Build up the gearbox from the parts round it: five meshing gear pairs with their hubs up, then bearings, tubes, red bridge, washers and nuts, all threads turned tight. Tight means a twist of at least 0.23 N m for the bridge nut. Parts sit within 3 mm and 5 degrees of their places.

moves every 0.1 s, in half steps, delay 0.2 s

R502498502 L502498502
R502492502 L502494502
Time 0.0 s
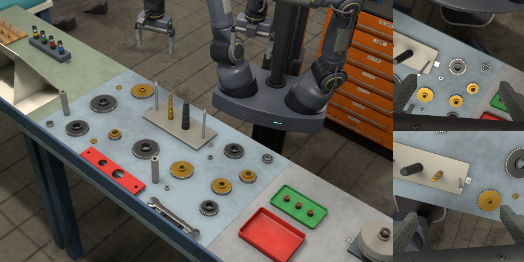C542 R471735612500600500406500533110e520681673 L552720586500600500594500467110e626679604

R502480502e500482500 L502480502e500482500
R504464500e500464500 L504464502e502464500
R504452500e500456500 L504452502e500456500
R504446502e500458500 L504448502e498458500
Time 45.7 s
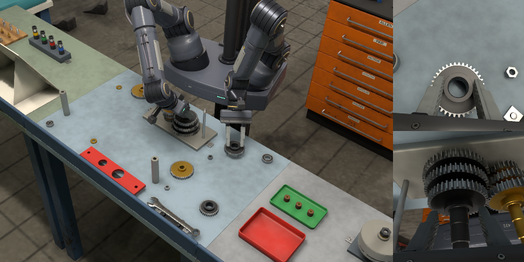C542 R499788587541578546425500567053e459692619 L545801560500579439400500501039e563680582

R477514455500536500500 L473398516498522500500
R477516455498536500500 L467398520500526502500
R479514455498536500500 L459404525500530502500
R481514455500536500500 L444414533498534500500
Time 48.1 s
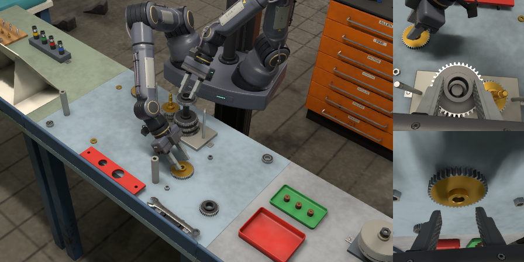C542 R499801535553578468551500586045e461702611 L499768589460579453424500565039e575664609

R500520504500500502500 L502524500498502502500
R500522504 L500538500
R500520504 L502546502500500500500
L502540504
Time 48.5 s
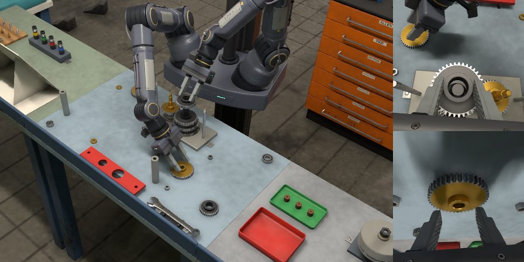C542 R499804535553579468551501586045e461704610 L499772588459578453424500565039e572664608

R500502502500502500500 L500530504
L502526504
L502522502
L502520502
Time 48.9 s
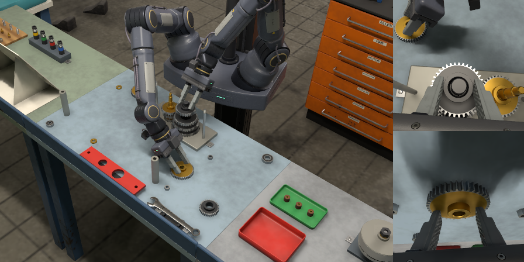C542 R498806535553579468551500586045e460705609 L499781588459579453424500565039e562667605

L502516502
L502510502
hold
hold
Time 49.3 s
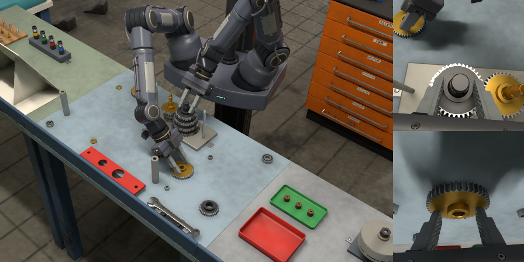C542 R498806535552579468551500586045e460705609 L499786588459579453424499565039e557670602

R500498502500500500460 L500500502500500500512
R500498502500500500460
R500498502500500500460
hold
hold
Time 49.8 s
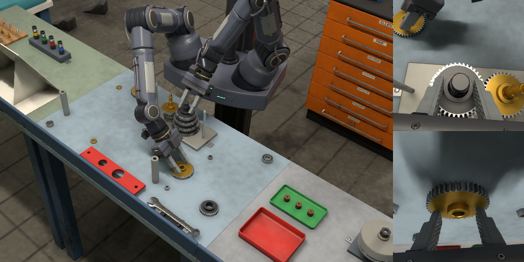C542 R498806535553579468551500586045e460705609 L499786588459578453424500565044e556670601

hold
hold
R502498502500500500460
hold
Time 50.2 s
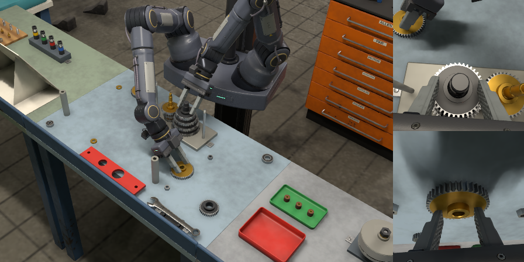C542 R498806535553579468551500586034e460705609 L499786588459579453424500565051e556670601

hold
L502496502
L502480502
L502460502
L500434502
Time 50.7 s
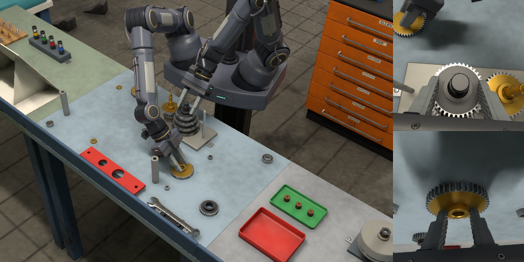C542 R498806535553579468551500586029e460705610 L499786588459579453424500565051e556670602

R500496502 L502414498500498500503
R500484502500498500500 L509412481500496500500
R500470504 L518428463500494500500
R499454512500494500500 L530464436500488500500
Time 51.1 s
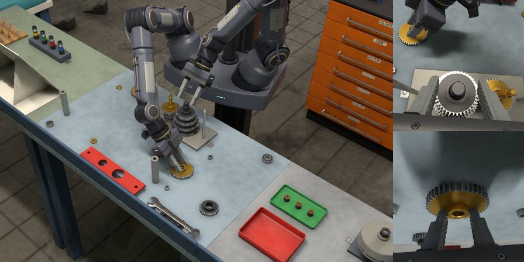C542 R498806535553579468551500586029e460705610 L499772588460578453424500565051e571664609

R498444526500490500500 L539500415500484498500
R494440534498486500500 L542518407500482498500
R492440541498482500500 L543520409498482500500
R493438549500478498500 L544520407498480500500
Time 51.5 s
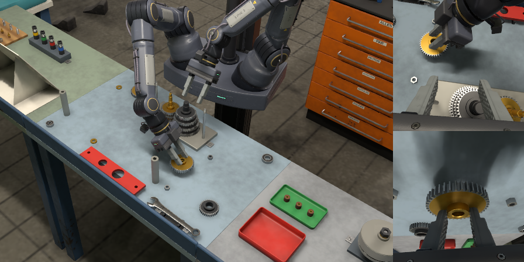C542 R498798538554579471547500588029e461699613 L505764574464579450419500558054e583664610

R491438553500478498500 L543518409500480500500
R489440555500476500500 L542518407500482500500
R491442557500474500500 L543520409498482500500
R492442561500474500500 L540524405498480500500
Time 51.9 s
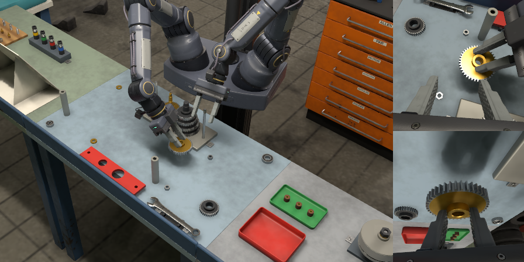C542 R496785548558579479534500594029e459690622 L514768553472579446411500546054e582666605

R490448563502476498500 L532528408500480500500
R488454567500474498500 L526534406500480500500
R486458569500472500500 L520538407498480500500
R486464573500472500500 L512544409498480500500
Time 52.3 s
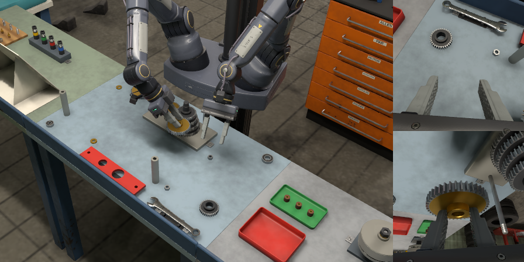C542 R494774560561579491516500599029e457683631 L523774533480579442406500533054e578669596

R486474573500474500500 L505548416498482500500
R487484579500474498500 L497556416500480500500e442556441
R487492579502474498500 L489556423500480500500
R485498577502476500500 L484558429498482500500
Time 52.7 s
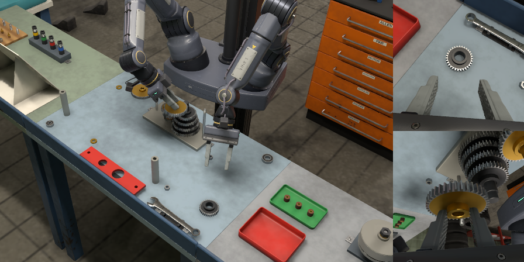C542 R491767576561579503495500600029e455677640 L526784512489579439402500518054e568678583

R486500571500478500500 L484554439498484500500
R488504565500480500500 L485540455498488500500
R489506557500482500500 L488524473500494500500
R491504545500486500500 L493510488500498502500
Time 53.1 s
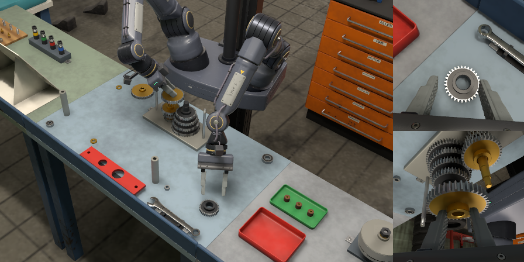C542 R488766592560579514477500597029e453674648 L523797496497579438400500504054e557692572

R494502530500490500500 L498502498
R497500516
hold
hold
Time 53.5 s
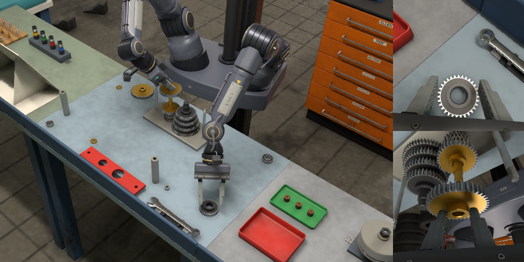C542 R486768602558579521466500594029e453673652 L522801491499579438400500501054e555696569

hold
hold
R500510502502500498500 L501508510500498498500
R500526502 L499518516
R500540500500502498500 L497522512
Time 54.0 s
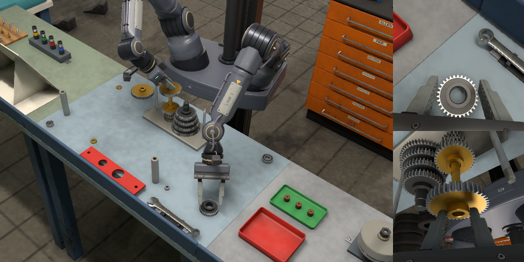C542 R486768602557579521466500594029e453673652 L521801492499579438400500501054e555696569

R502544502 L500520506
R502540502 L502512504
R500532502
R500526502
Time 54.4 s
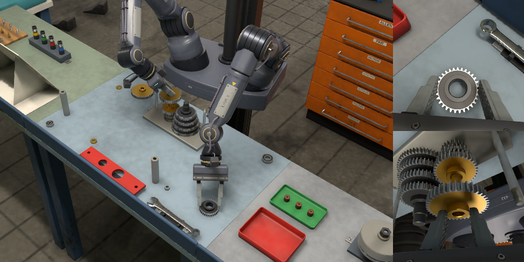C542 R486777602559578521467500594029e451676647 L521806493500579438400501501054e552698569

R500520502
R500518502
R500516502
hold
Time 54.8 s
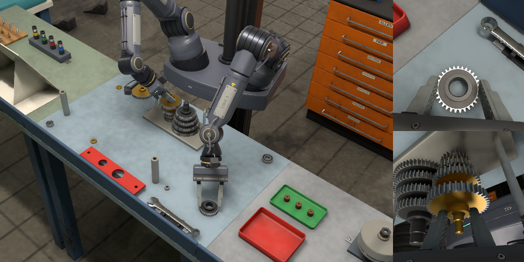C542 R486783602559578521467500594029e449679643 L521806494500579438400501501054e552699569

R502500502
hold
hold
R500496502
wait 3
R502500502500500500512 L500498502500500500460
L500498502500500500460
L502500502500500500460
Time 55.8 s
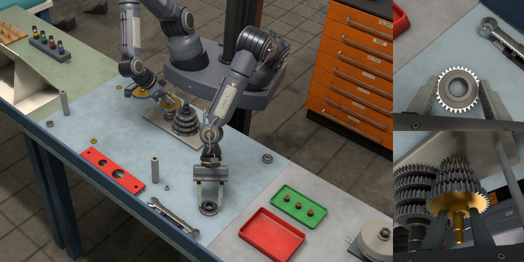C542 R486786602559578521467500594029e449680641 L521806494500579438400501501054e552699569

hold
L502498502500500500460
hold
R496494500 L500492502
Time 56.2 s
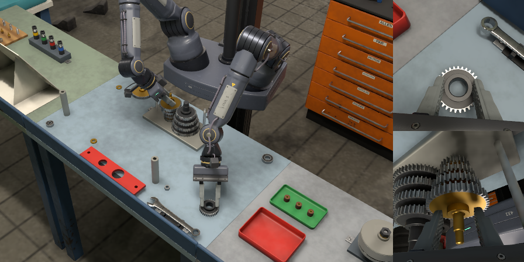C542 R486786602559578521467500594041e449680641 L521806494500579438400501501037e552699569

R484482497500498500500 L500474504
R466480496500494500500 L497454516
R440494500500488500500 L491440545498504502500
R418510509500480500500 L484438569498508500500
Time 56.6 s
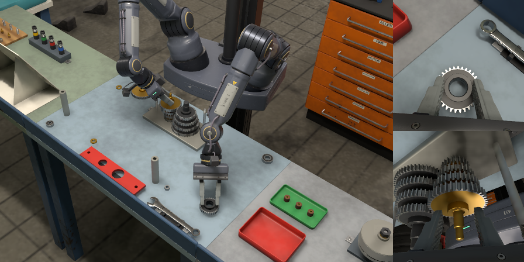C542 R483784601558578522466500594041e449680642 L521803494500579439400501501037e553697569

R411522523500474500500 L481446583500510500500
R412526539500470500500 L480448591500510500500
R426518563500468500500 L482450591500510500500
R439508582500470502500 L480450591500510500500
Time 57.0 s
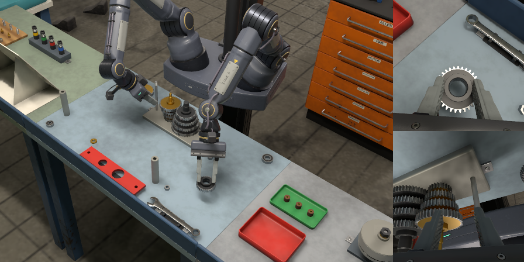C542 R466787605554578531451500587041e444684641 L517791509496579438400500507037e556685579

R450506593500470502500 L480450595500510500500
R462512595500470500500 L482452593500508500500
R476524596500468500500 L480452591500510500500
R494534593500468500500 L480450593500510500500
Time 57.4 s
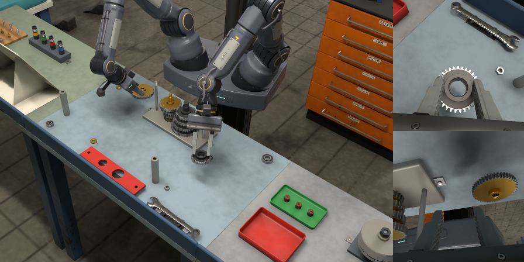C542 R452789622546578542432500573041e441684645 L513780530491578439401500514037e561675591

R511540583500470502500 L480452593500510500500
R520540567500476502500 L480458595500510500500
R517528545500484500500 L480466595502510500500
R512518527500490500500 L478476600502510500500
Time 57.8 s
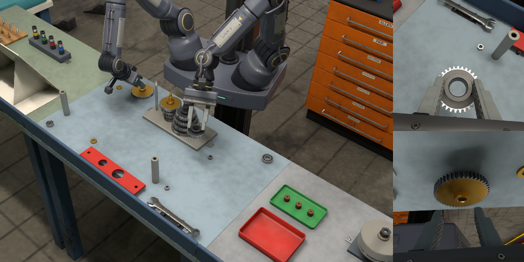C542 R452797642535578552417500556041e439683649 L508770550487578439402500521037e567668601

L476486602500510500500
L476494604500510500500
L480504595500510500500
L483510583500510500500
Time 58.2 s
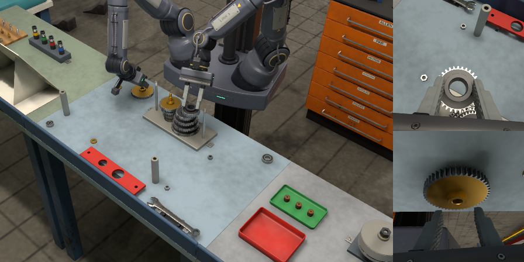C542 R454801647531578554414500550041e439684648 L503765571482579441404500529037e570665608

L488512561500506502500
L494508538500504502500
L499502516
hold
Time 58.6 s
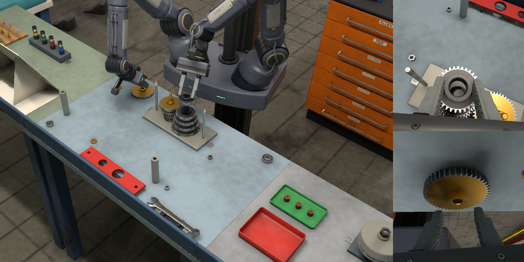C542 R454801647531578554414500551041e439684648 L499768587479579442406500534037e565664613

hold
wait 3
R504498502 L504498500
hold
hold
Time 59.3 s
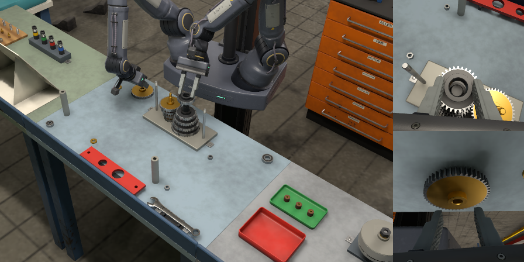C542 R454801646531578554414500551041e439684648 L499768588478579442406500535037e564664613

hold
R502510502 L502512504
R504522504498498500500 L502524504
R502526504498496500500 L500530502500500498500
R502520504 L500530502
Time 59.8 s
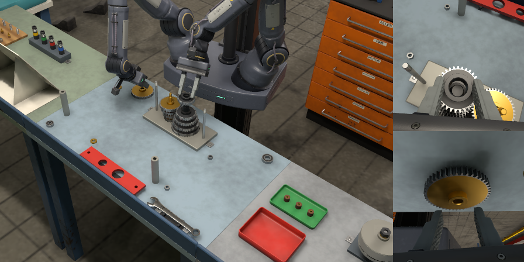C542 R454802647531578554414500551041e439684647 L499769588478579442406499535037e563664613

R502510504500498502500 L502528502
L504522502
L504520502
L502518502
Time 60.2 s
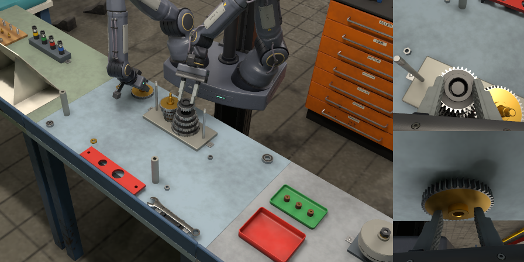C542 R454806647530579554413500549041e438687644 L499776588479579442406500535037e556666612

hold
L502500502
hold
hold
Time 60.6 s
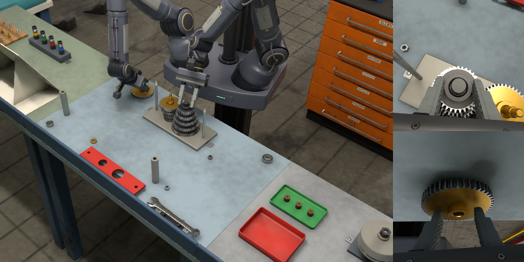C542 R454806647530579554413500549041e438687644 L499780588479579442406500535037e553668612

R502500500500500500460 L502500502500500500512
hold
hold
R502498502
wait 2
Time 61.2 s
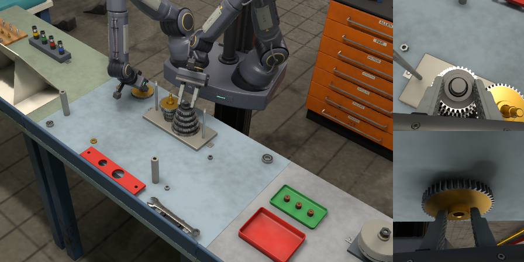C542 R454806647530579554413500549027e438687644 L499780588479579442406500535047e552668612

R502488502 L508490506
R502468502 L515478517500498500500
R504442500500502500500 L538472524504492500509
R506414496500504500500 L572480524510484497500
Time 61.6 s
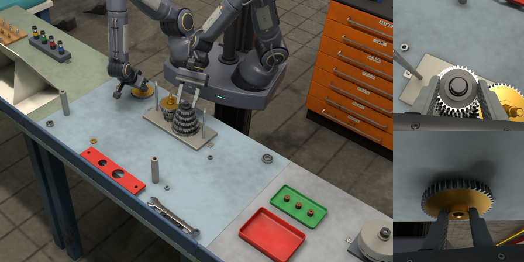C542 R454806647530579554413500549027e438687645 L500780589479579442406500535049e553667612

R513400485500508500500 L597494516516478495500
R522398473502518500500 L609508507520474495500
R530402462502524500500 L610518491522472497500
R534404458500526500500 L603524476524470497500
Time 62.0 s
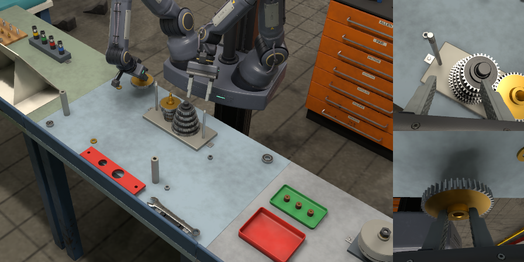C542 R455790646531579552414500552027e444676656 L513776593486583446403500525058e566664614

R539412450500530500500 L594530460524470497500
R547424441502530500500 L583536447522472499500
R554440429500532498500 L578538437520472501500
R559460418500532498500 L576538435520472501500
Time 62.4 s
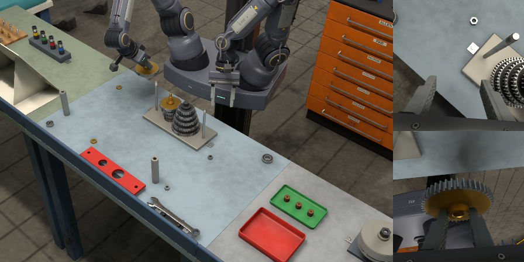C542 R462769636541579545426500568027e452670666 L535781588499592460400500503058e581664611

R561478414500530500500 L572536437520472503500
R563490412500528500500 L572538435518472505500
R561504418500528500500 L572536435518472505500
R554522425500530500500 L572536435520472505500
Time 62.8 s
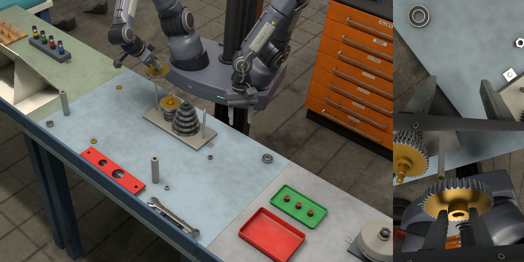C542 R474760619551579534444500583027e454670663 L551790574505597476402500482058e587666604

R537534446498526500500 L570536438518474507500
R517536475498518500500 L565534442516476507500
R504528494500510500500 L555528453514480505500
R498512502 L538518468508486504500
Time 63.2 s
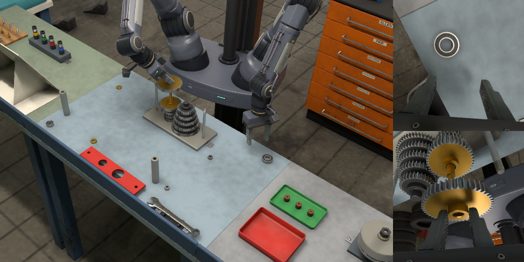C542 R486764603557579523462500593027e454672653 L567798560503600492408500462058e591672594

L521508483504492504500
L508502496502496502500
hold
R500498502500500498500
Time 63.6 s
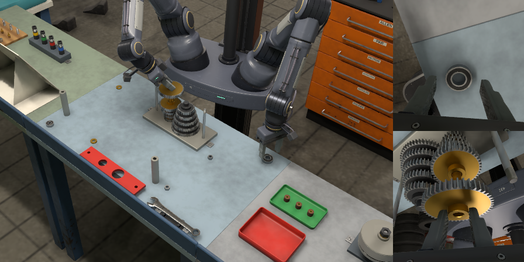C542 R486768602558579521467499594027e454673651 L576803551500600500413500451058e596677587

hold
R500496502
hold
hold
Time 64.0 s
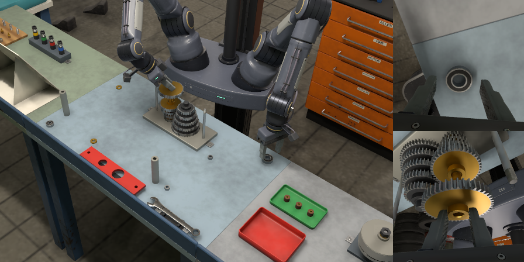C542 R486768602558579521467500594027e454673651 L576803551500600500413500450058e597677586

R498496502
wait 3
R498508504 L496514506
R498522504498500500500 L493530510
R498528502 L494536508
R498528502 L498532504
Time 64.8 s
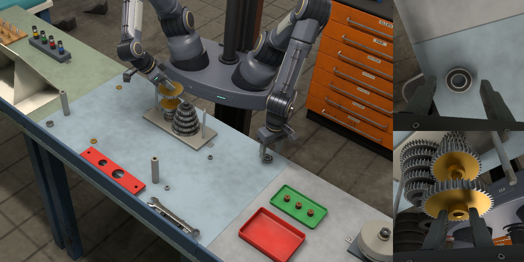C542 R486769602558579521467500594027e453673650 L576804552500600500413500451058e596678585

R500526502 L500518502
R500522504
R498518504
R498516502
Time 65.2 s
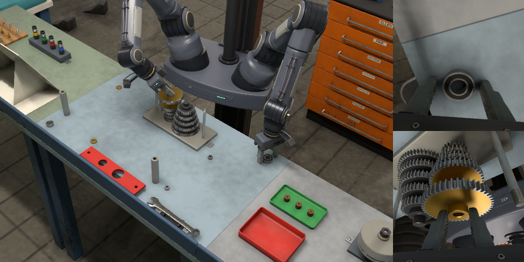C542 R486776602558579520467500594027e452676647 L575811552500600500413500450058e594681580

R500510502
hold
hold
R500498504500500500512 L500498502498500500460
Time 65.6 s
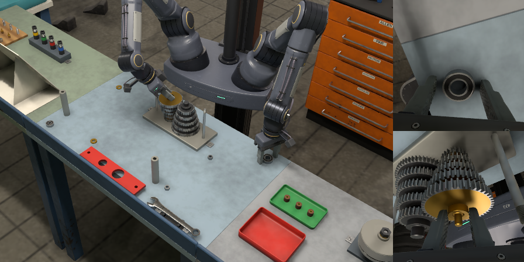C542 R486780602558579520467500594027e451677644 L575811552500600500413500451058e594681580

L500498502500500500460
L500498502500500500460
hold
R500500502 L500498502500500500460
